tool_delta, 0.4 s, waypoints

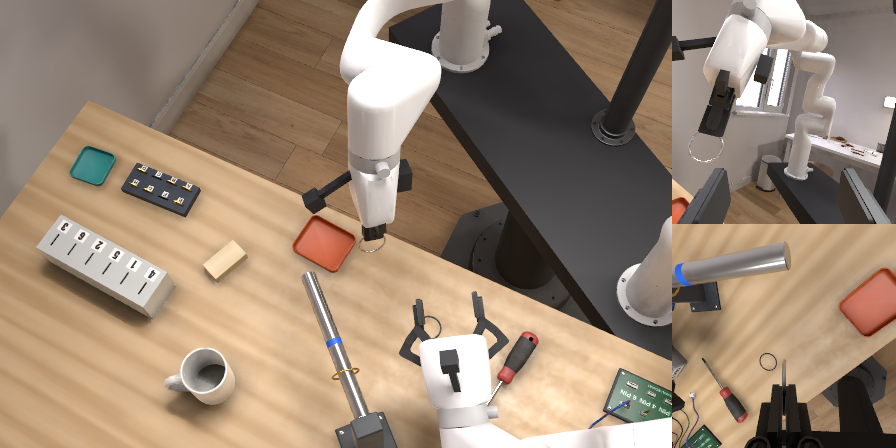R -6 1177 536, -3 95 -30, -26 29 92, 2. L 106 1195 406, -10 -26 96, 98 -20 5, 78. Camera 1426, -5 91 42, 100 5 0

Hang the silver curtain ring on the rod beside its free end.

R556530525477518483498 L495501479500500500511
